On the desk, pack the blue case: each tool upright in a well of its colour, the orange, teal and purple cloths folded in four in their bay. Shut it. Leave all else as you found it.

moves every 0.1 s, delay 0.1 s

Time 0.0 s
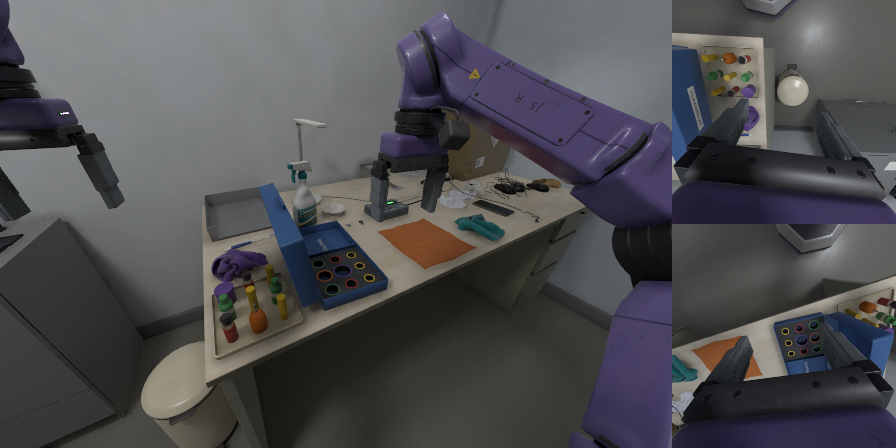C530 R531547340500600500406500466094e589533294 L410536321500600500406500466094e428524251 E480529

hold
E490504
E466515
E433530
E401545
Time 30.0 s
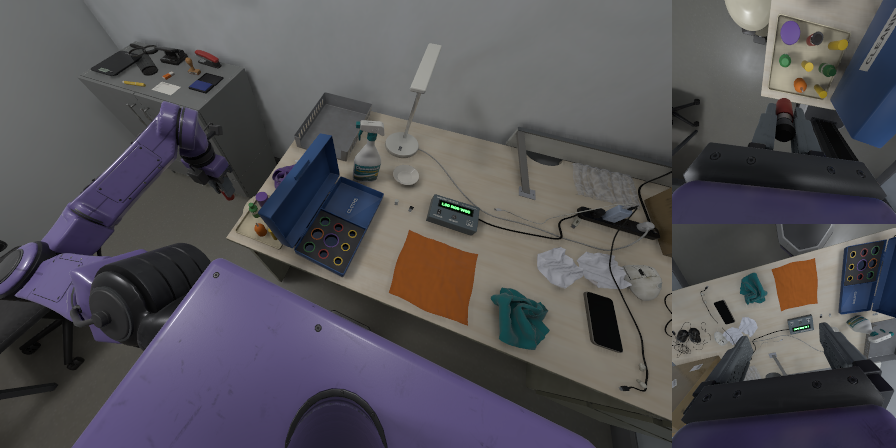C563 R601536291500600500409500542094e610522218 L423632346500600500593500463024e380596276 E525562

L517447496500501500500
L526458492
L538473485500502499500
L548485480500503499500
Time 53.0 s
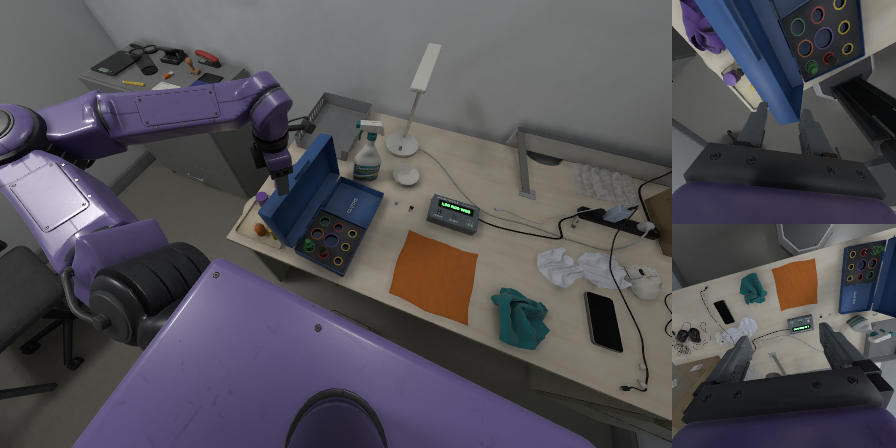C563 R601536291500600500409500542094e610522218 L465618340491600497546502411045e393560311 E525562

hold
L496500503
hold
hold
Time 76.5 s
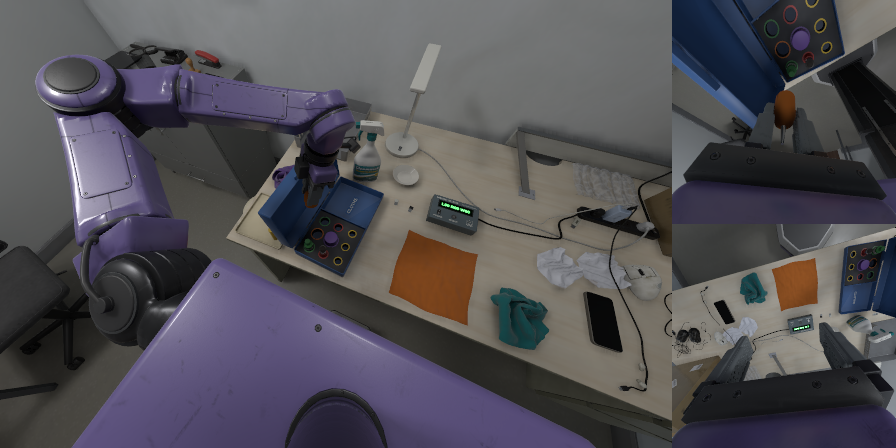C563 R601536291500600500409500542094e610522218 L485623332475596491535500406029e416554327 E525562

L499565511500517499500
L497567510500513499500
L496568507500509500500e510530509
L496565505
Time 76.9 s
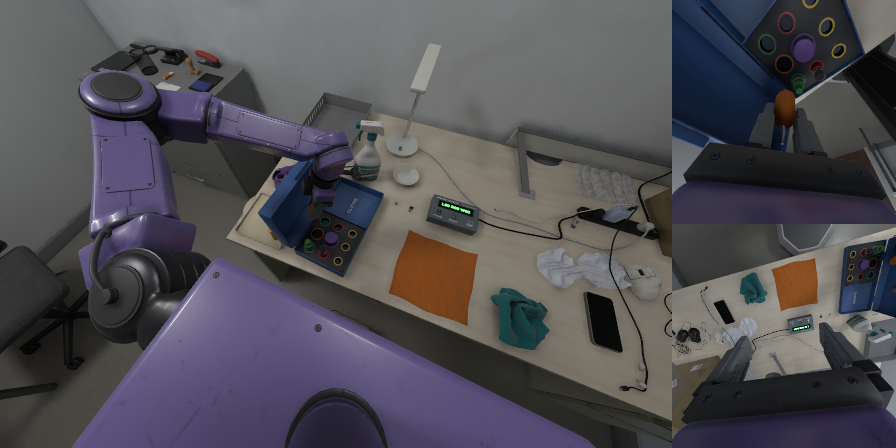C563 R601536291500600500409500542094e610522218 L485644335474596495517500401029e420560331 E525562

L496562503
L497556502
L497551501501500499500
L499542500
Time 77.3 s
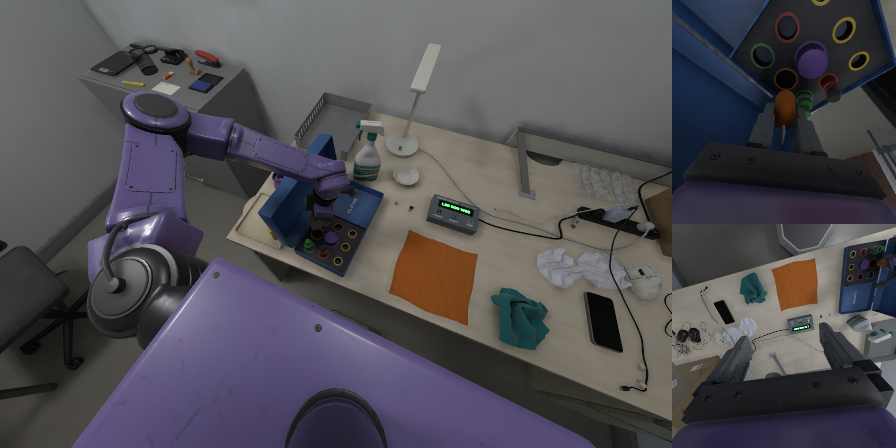C563 R601536291500600500409500543094e610522218 L484663336474596496515500401029e424570333 E525562

L499533500
L500522500
L500513500
hold
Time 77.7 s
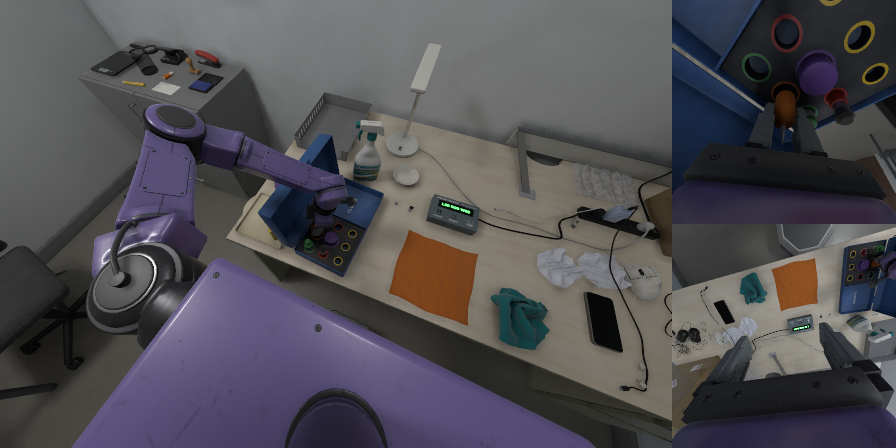C563 R601536291500600500409500542094e610522218 L484674336474597496515500401029e427575334 E525562

hold
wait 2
L500500500
L500501500
L500504500
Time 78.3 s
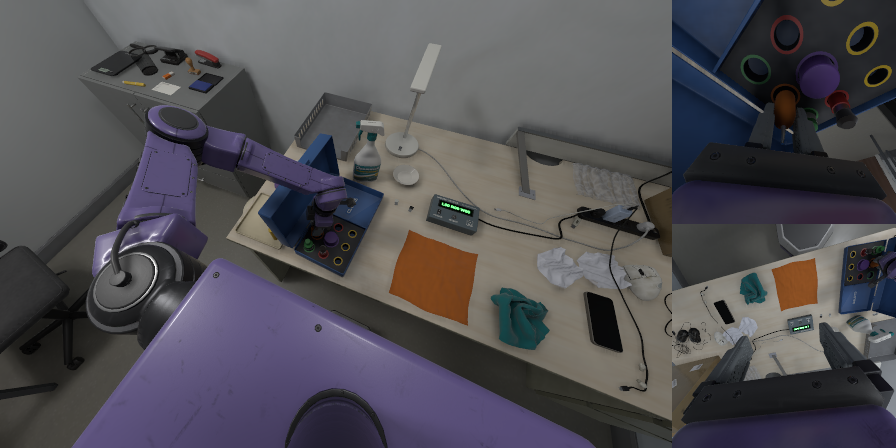C563 R601536291500600500409500542094e610522218 L484675336474597496515500401029e427576334 E525562

L500508500
L500512500
L500515500
L500515500
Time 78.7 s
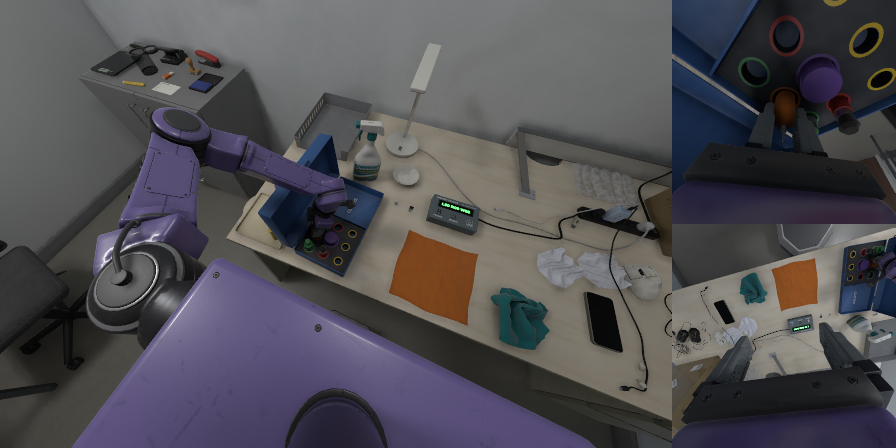C563 R601536291500600500409500542094e610522218 L484678336474597496515500401029e428577334 E525562

L500513500
L500509500
hold
L500502500
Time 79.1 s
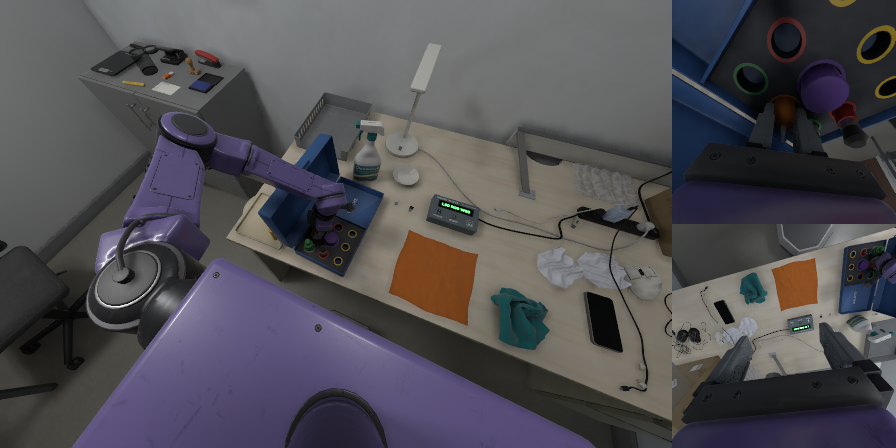C563 R601536291500600500409500542094e610522218 L484682336474597496515500401029e430580334 E525562

hold
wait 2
L500500500500500500516
hold
hold
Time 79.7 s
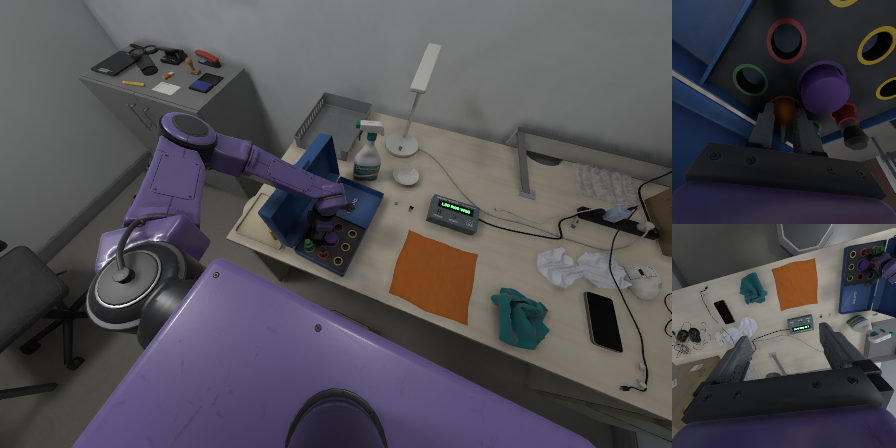C563 R601536291500600500409500542094e610522218 L484682336474597496515500401039e430580334 E525562

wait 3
L500498499
L500496499
L500487500
L500478500
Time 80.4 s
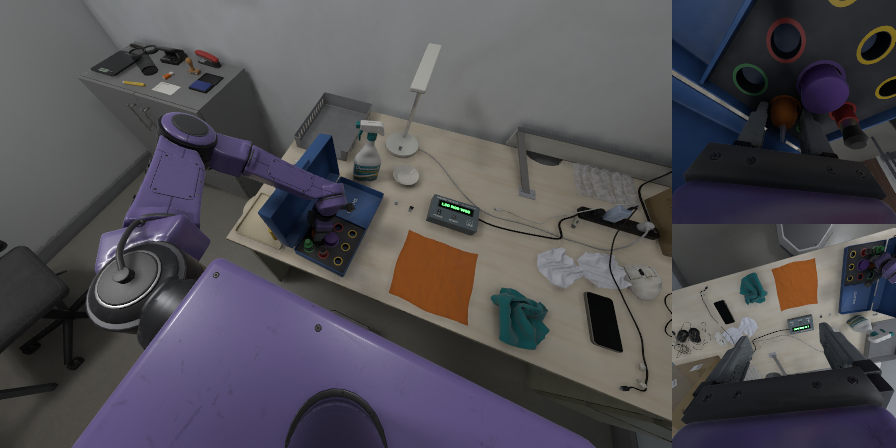C563 R601536291500600500409500542094e610522218 L484682336474597496515500401045e430580334 E525562

L500465500
L500456500
L501449500
L501444499e484475494
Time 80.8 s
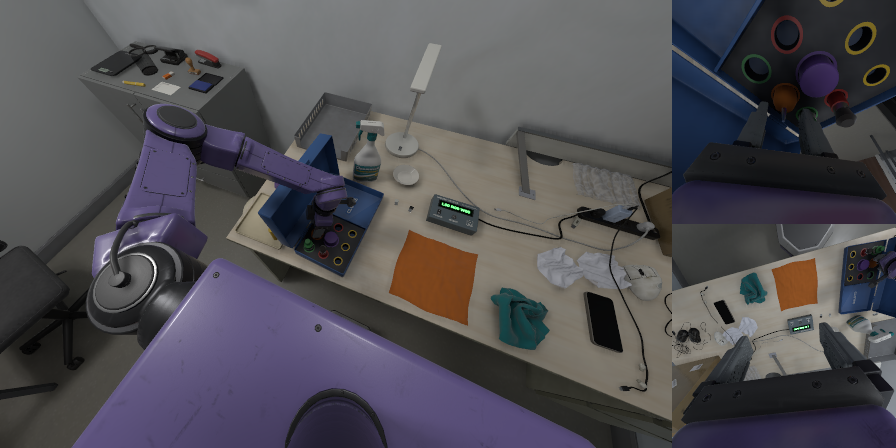C563 R601536291500600500409500542094e610522218 L484672336475597497515500401045e427574334 E525562

L502440498
L503436497
L504435497499499501500
L504437498499497501500
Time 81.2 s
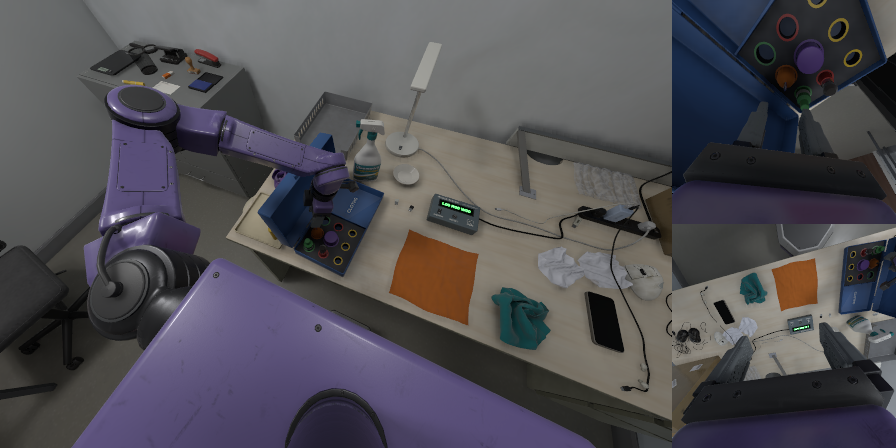C563 R601535291500600500409500542094e610521218 L485652336475597497515500401045e422565332 E525562

L501443500499492500500
L499450503500487500500
L496457504500482500500
L494463506500478500500
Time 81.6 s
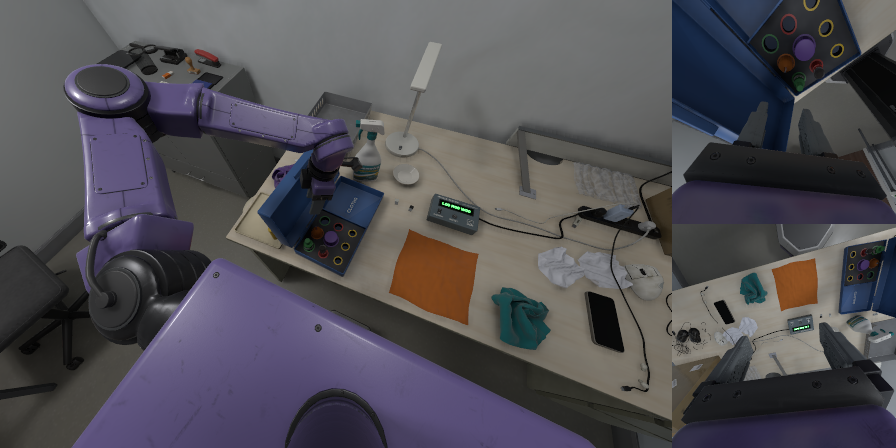C563 R601535291500600500409500542094e609521218 L485633336475597495522500402045e418557329 E525562

L492466507500476500500
L490470509500476500500
L486475511500476500500
L482482514500476500500
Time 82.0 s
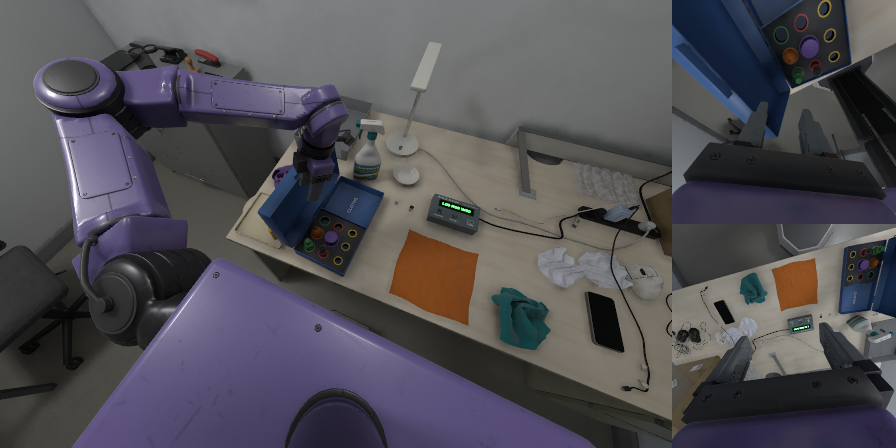C563 R601535291500600500409500542094e610521218 L483621338478597489545500411045e414554326 E525562

L475490517500475500500
L471496519501475500500
L467500521501475500500
L468502520501477500500
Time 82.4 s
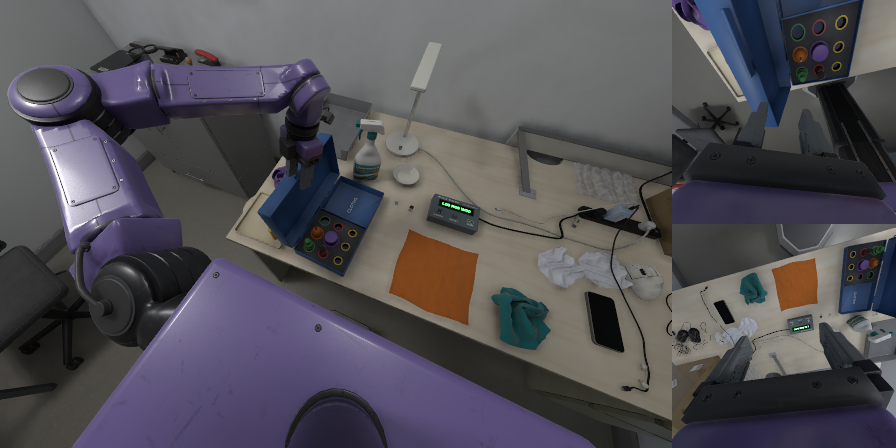C563 R601535291500600500409500542094e610521218 L476617343482597483568500427045e408555323 E525562

L477501514501484500500
L487501507500491500500
hold
hold
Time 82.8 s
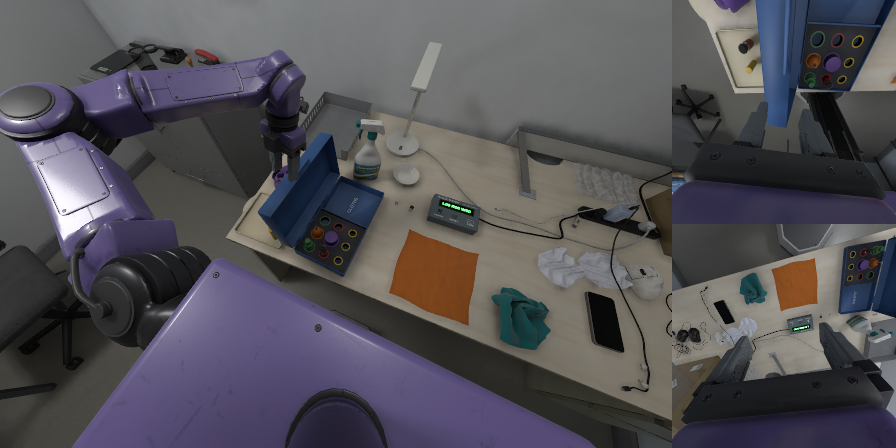C563 R601535291500600500409500542094e610521218 L468617348486597481582500442045e402558319 E525562

hold
hold
L490501508501493500497
L479501515501485500500
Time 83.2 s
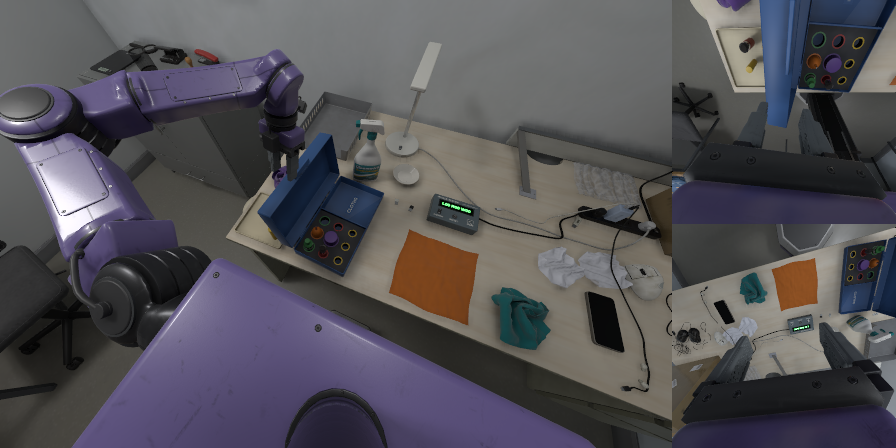C563 R601535291500600500409500542094e610521218 L467617348486597481582500443045e401558319 E525562

L470502520501479500500
L467502521501476500500
L466502522501476500500
L466502522501475500500
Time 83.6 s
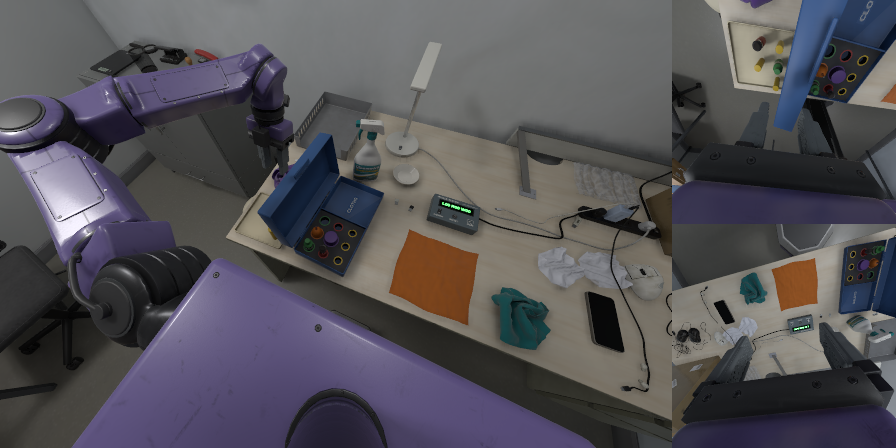C563 R601535291500600500409500542094e610521218 L460618354491597479592500460042e397561315 E525562

L467502522501476500500
L467503522501476500500
L469507521501476500500
L472513519501477500500
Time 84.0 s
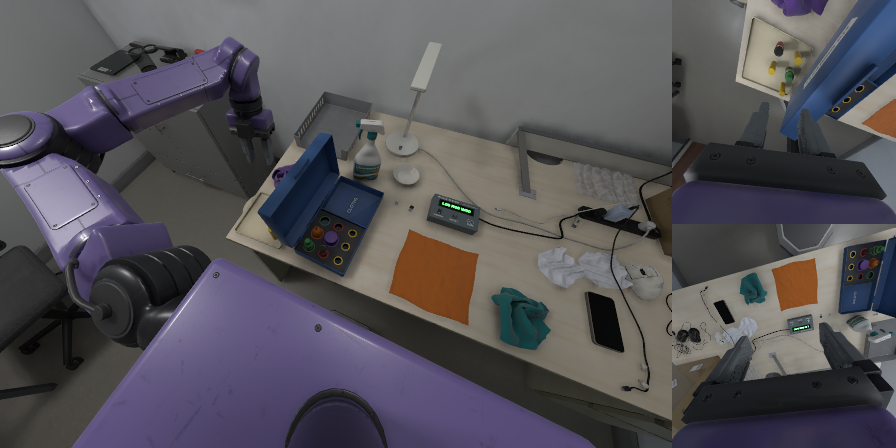C563 R601535291500600500409500542094e610521218 L449618361497598479599500487042e393564312 E525562

L480526515501480500500
L489540510501482500500
L497553505500484500500
L502561502500486500500
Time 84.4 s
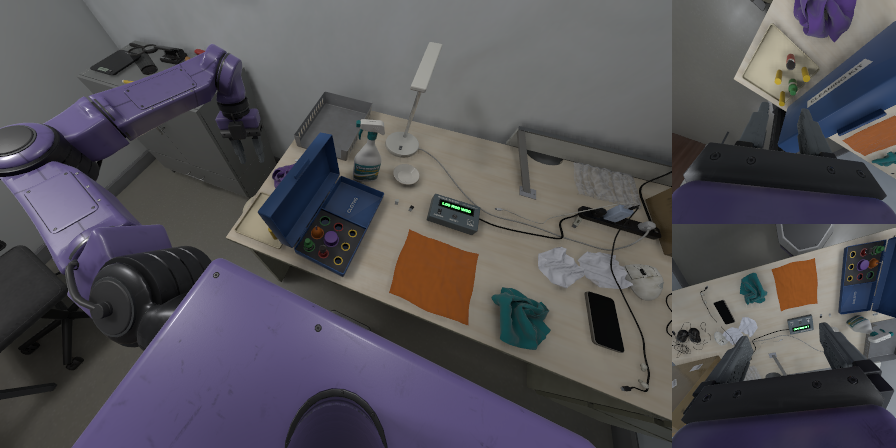C563 R601535291500600500409500542094e610521218 L442626366502598479599500511042e391567310 E525562

L504565501500487500500
L505567500501487500500
L506566499501489500500
L506563498501491499500
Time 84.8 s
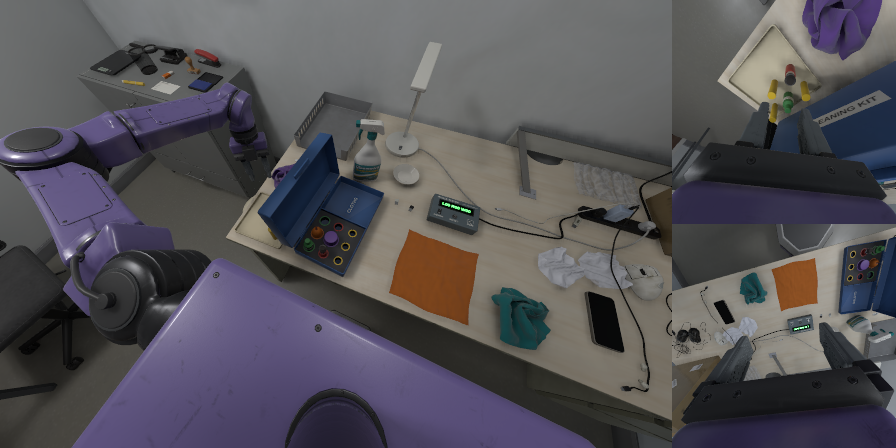C563 R601535291500600500409500542094e610521218 L442646367505598479596501526042e393569312 E525562

L506558498501494499500
L505553498
L504547499
L502542499
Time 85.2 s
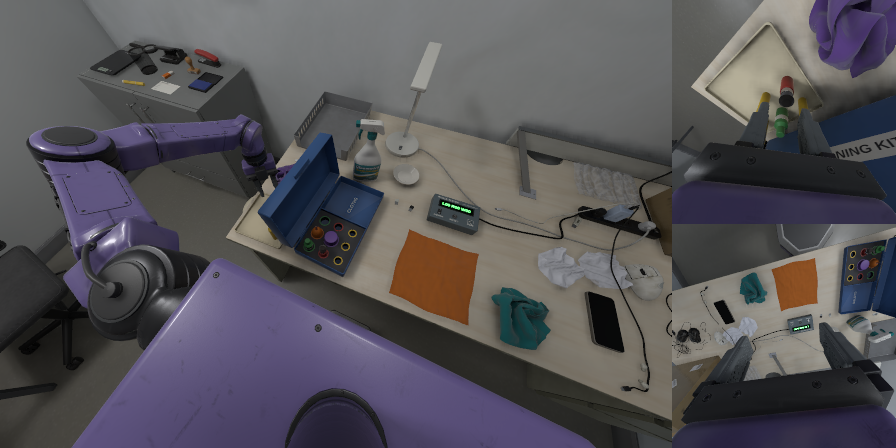C563 R601535291500600500409500542094e610521218 L444666367507598480594500535042e397572317 E525562

L501535499
L500528499
L500519500
L500511500500500500500
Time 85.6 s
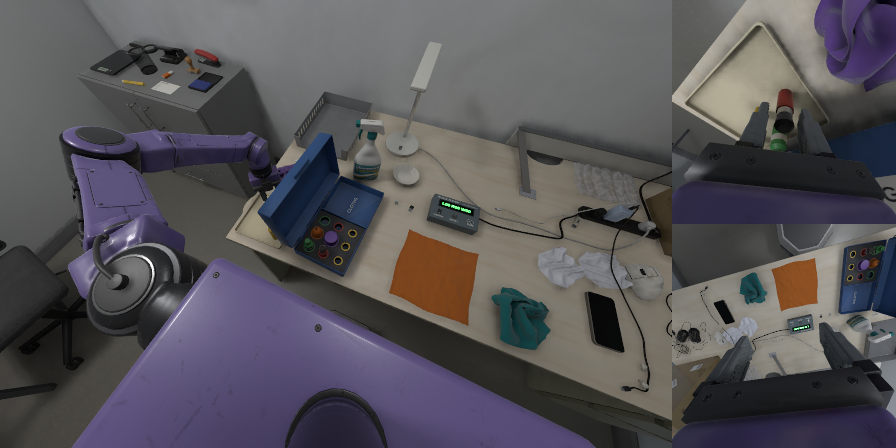C563 R601535291500600500409500542094e610521218 L445678366507598480594500535042e402576321 E525562

hold
hold
hold
hold
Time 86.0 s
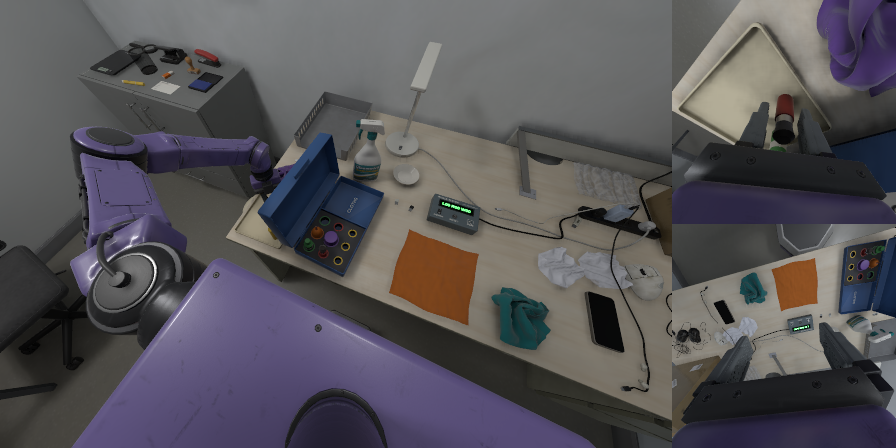C563 R601535291500600500409500542094e610521218 L445681366507598480594500535042e403577322 E525562

L500500500500500500496
hold
L500500500500500500496
hold
L500499500500500500496
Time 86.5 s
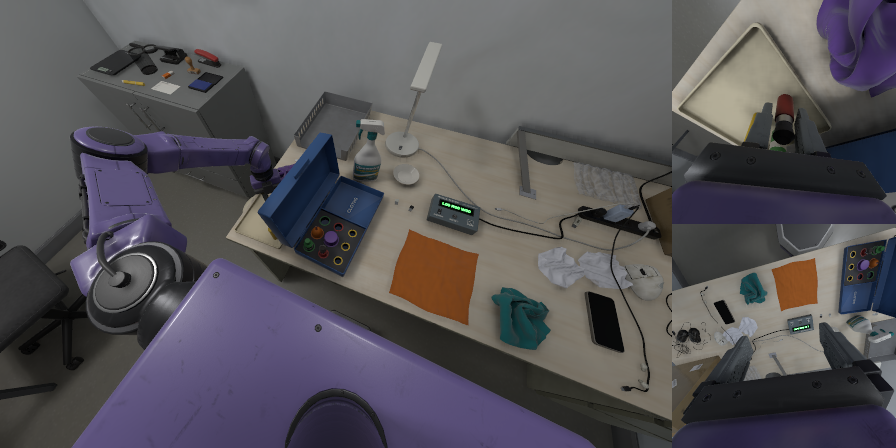C563 R601535291500600500409500542094e610521218 L445681366507598480594500535033e403577322 E525562

hold
L500500500500500500496
L500500499
L500500499500500500496
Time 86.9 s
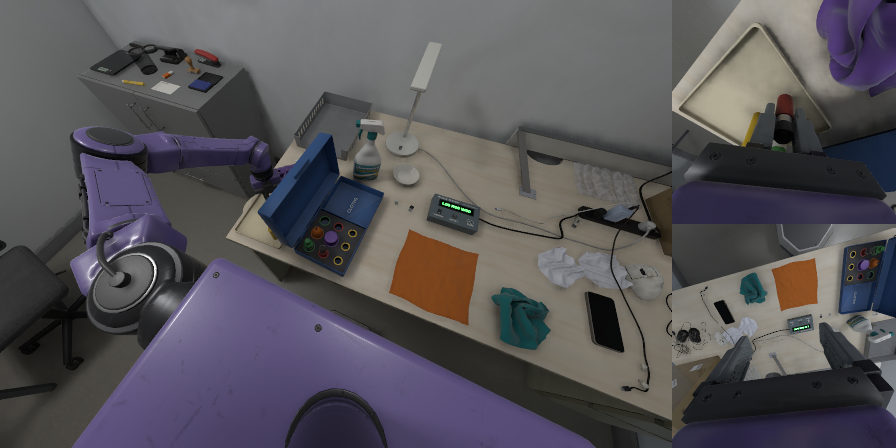C563 R601535291500600500409500542094e610521218 L445681366507598480594500535027e403577322 E525562

hold
L500500500500500500496
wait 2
L500499500
L500496500
L500487500
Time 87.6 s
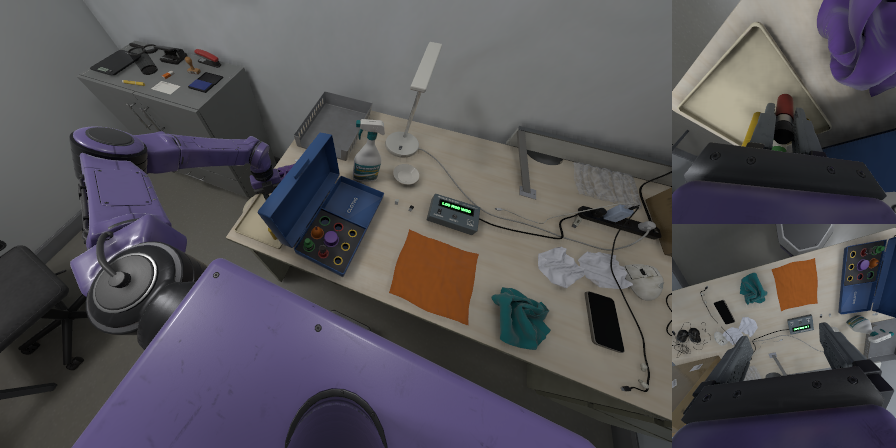C563 R601535291500600500409500542094e610521218 L445681366507598480594500535026e403577321 E525562

L499477500
L499465500
L498455501
L497447502
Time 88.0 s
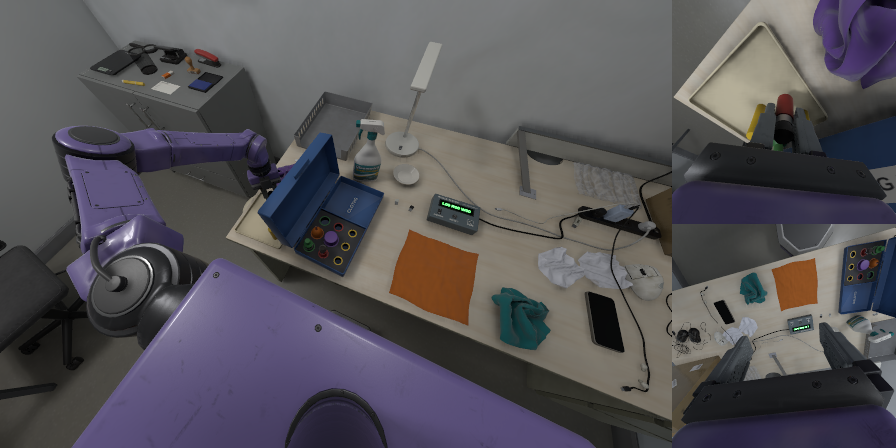C563 R601535291500600500409500542094e610521218 L444673366507598481594500535026e400574319 E525562

L496442502
L496438502
L496435502
L496433502
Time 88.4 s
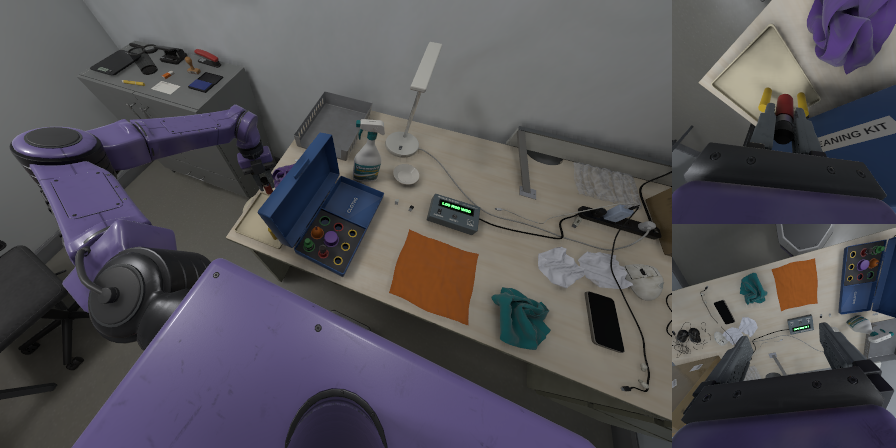C563 R601535291500600500409500542094e610521218 L443654367508598481594499535026e395571314 E525562

L498432502499501501500
L504432500499503501500
L510433499500505500500e501492501
L517436496500507500500
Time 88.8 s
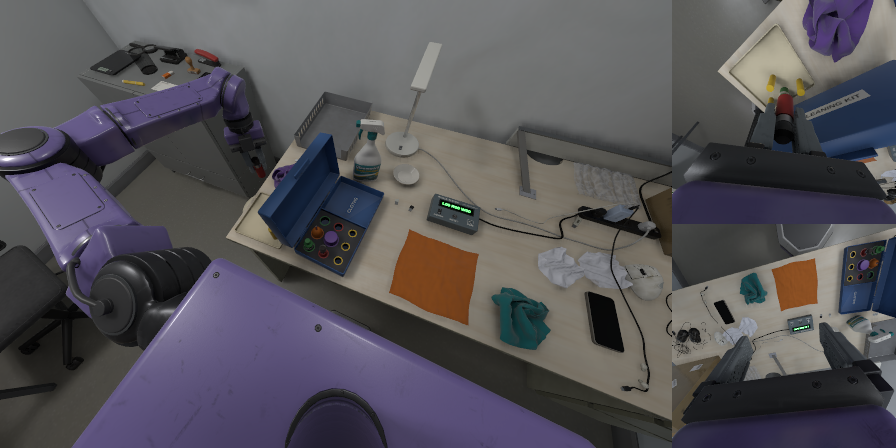C563 R601535291500600500409500542094e610521218 L443632368507598481594500533026e391568310 E525562

L523441493500508500500
L532453488499509500500
L541467483499510500500
L550482478499510500500
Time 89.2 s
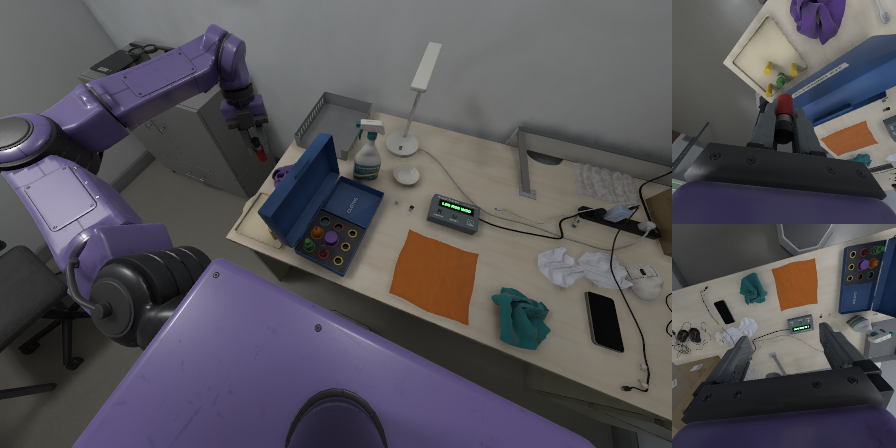C563 R601535291500600500409500542094e610521218 L451614365505598480597500525026e393564312 E525562

L556493474500511500500
L559499471500511500500
L561502470500511500500
L562503470500511499500
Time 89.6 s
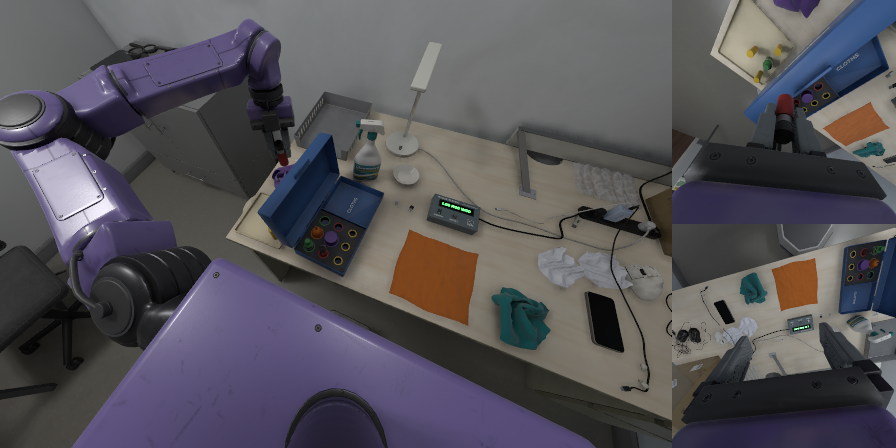C563 R601535291500600500409500542094e610521218 L469611357502598480599501512026e399559317 E525562

L562503470500511499500
L562504470500511499500
L560506471500511499500
L553514474499510499500
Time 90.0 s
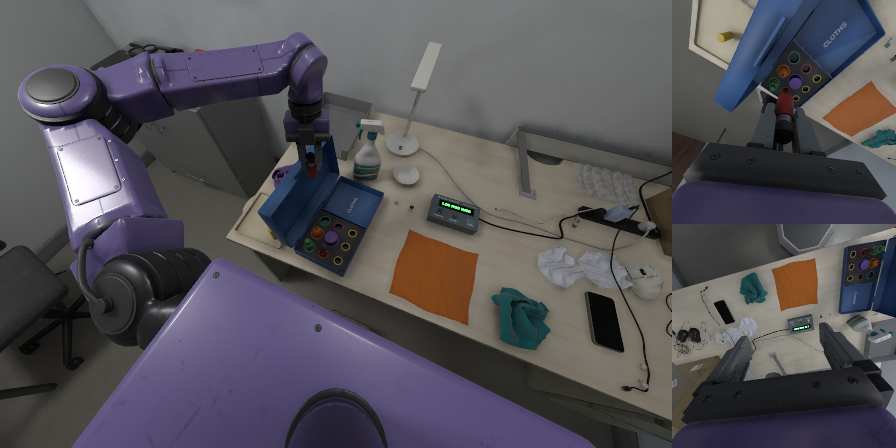C563 R601535291500600500409500542094e610521218 L489612347499598480600501500026e410555324 E525562

L543524479499509499500
L530538488500508499500
L518551495500507499500
L509562500500505499500
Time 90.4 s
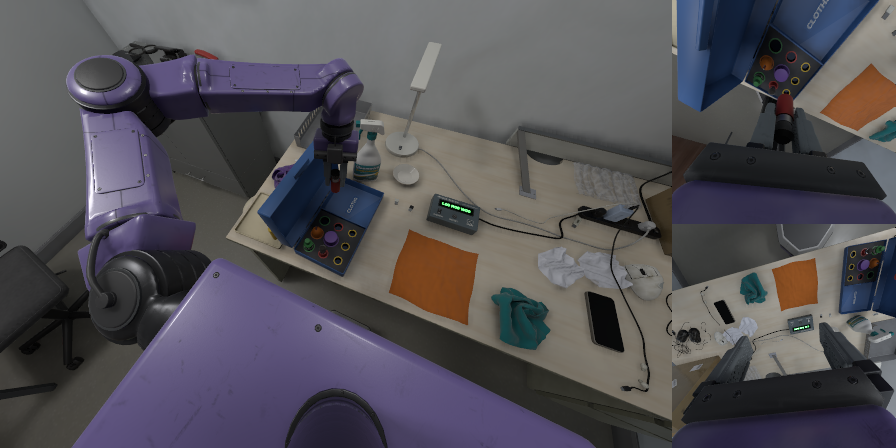C563 R601535291500600500409500542094e609521218 L502620341497598479599501489026e422555330 E525562

L503567502500504499500
L501569502500503499500
L500569502501503499500e511532507
L500567501e511534506
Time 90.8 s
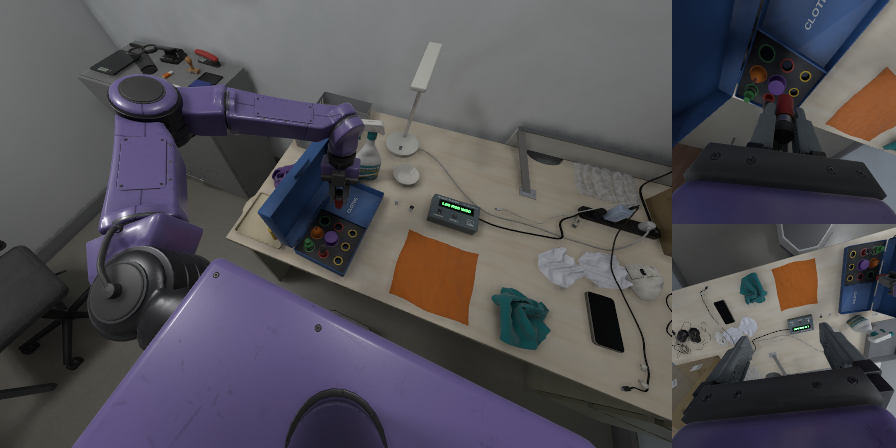C563 R601535291500600500409500542094e610521218 L504641341496598479599500485026e427563333 E525562

L500564501e511531505
L499559501e510527503
L499552500e510526502
L499543500500500500500
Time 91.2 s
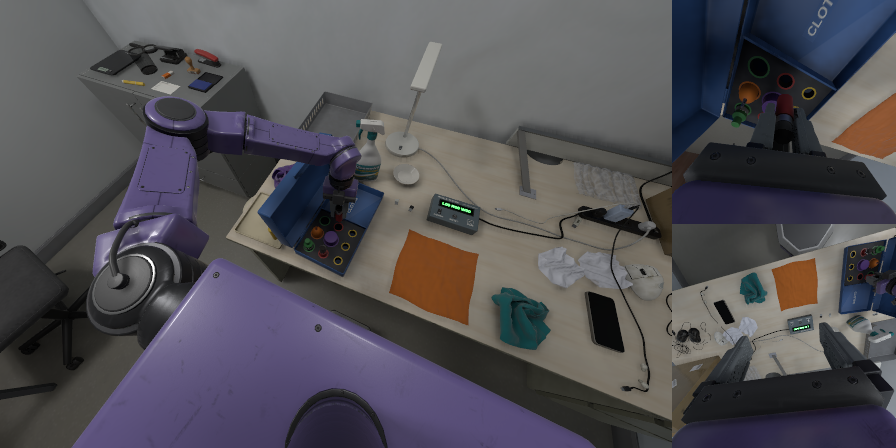C563 R601535291500600500409500542094e610521218 L504662341497598479599500483026e431573335 E525562

L500534500
L500523500
L500513500
L500506500
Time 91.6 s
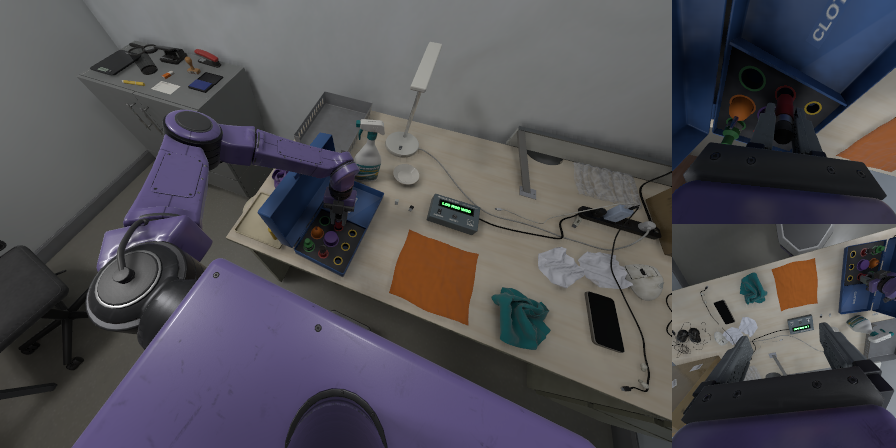C563 R601535291500600500409500542094e610521218 L504673341496598479599500483026e433579335 E525562

hold
hold
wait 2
L500501500
L500504500
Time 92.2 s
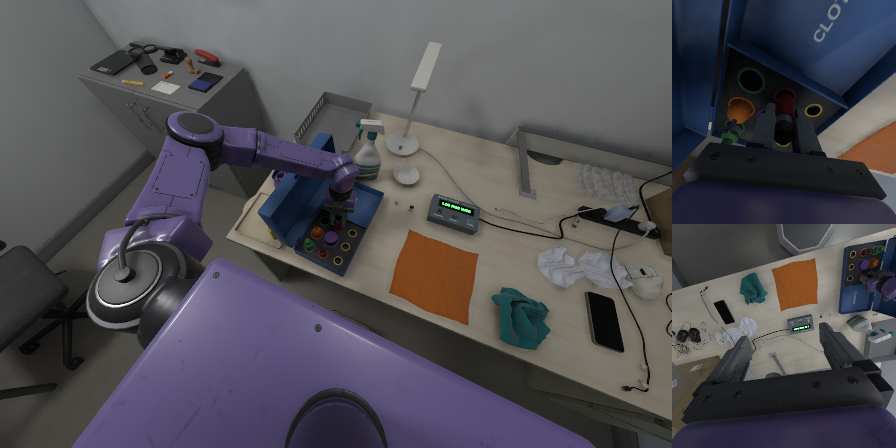C563 R601535291500600500409500542094e610521218 L504674341497598479599500483026e434580335 E525562

L500508500
L499512500
L499515500
L499515500
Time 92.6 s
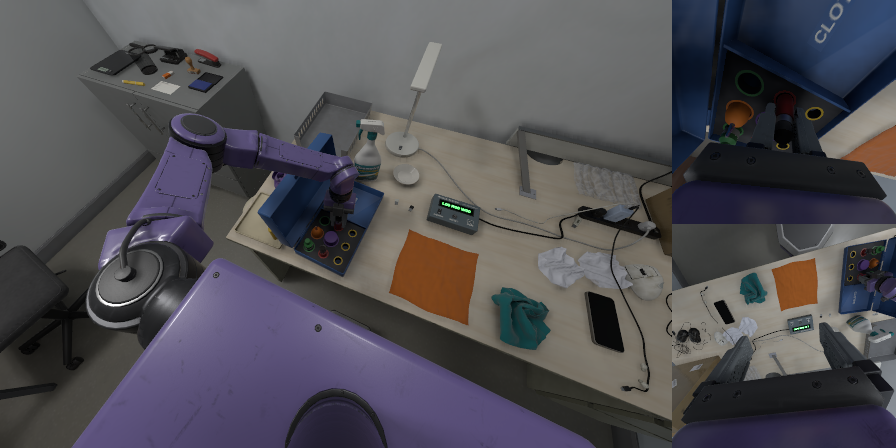C563 R601535291500600500409500542094e610521218 L504676342496598479599500483026e434581335 E525562

L500513500
L501508500
L500505500
hold
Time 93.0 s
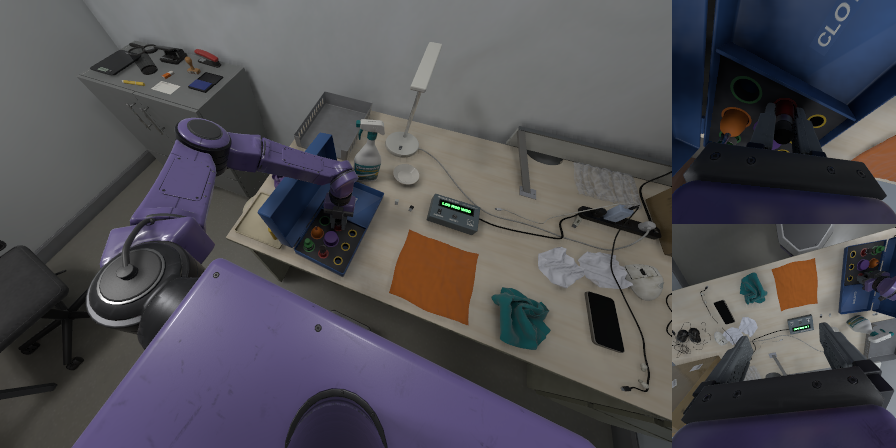C563 R601535291500600500409500542094e610521218 L504680342497598479599500483026e436583335 E525562

hold
hold
L500500500500500500510
L500500500500500500508
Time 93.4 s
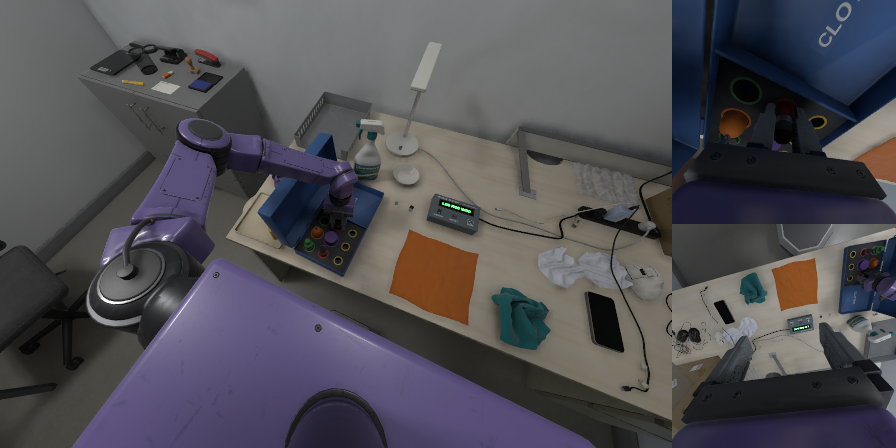C563 R601535291500600500409500542094e610521218 L504681342497598479599500483028e436584335 E525562

hold
hold
hold
hold
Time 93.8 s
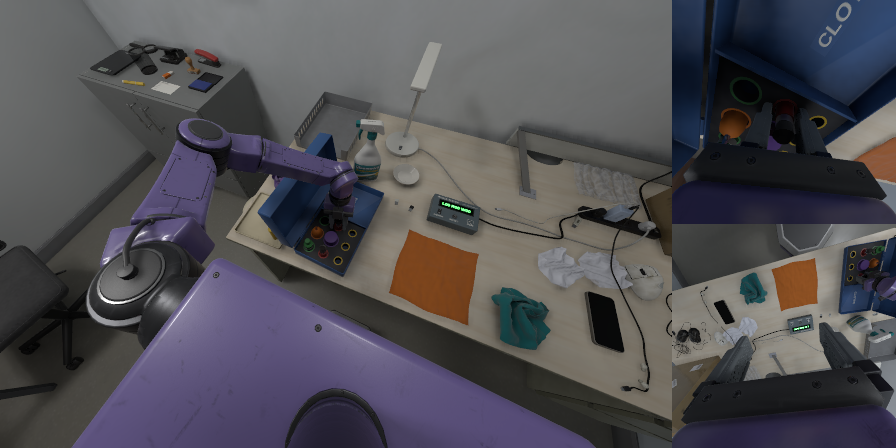C563 R601535291500600500409500542094e610521218 L504681342497598479599500483034e436584335 E525562

L500498499
L500496499
L500489500
L500480500
L500468500
